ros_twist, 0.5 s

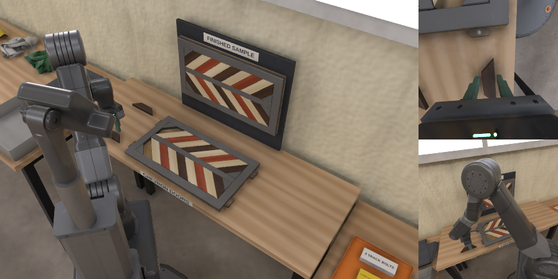R 523 -22 29, 0 0 -100, -65 76 0, 39. Base. Camera -690 -170 1124, 70 -15 -70, -21 -98 -1

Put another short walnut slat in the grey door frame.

twist: {linear: {x: 0.000, y: -0.001, z: -0.014}, angular: {x: 0.00, y: 0.00, z: 0.00}}
gripper: {position: 0.020}
cmd_vel: {linear: {x: 0.000, y: 0.000}, angular: {z: 0.000}}
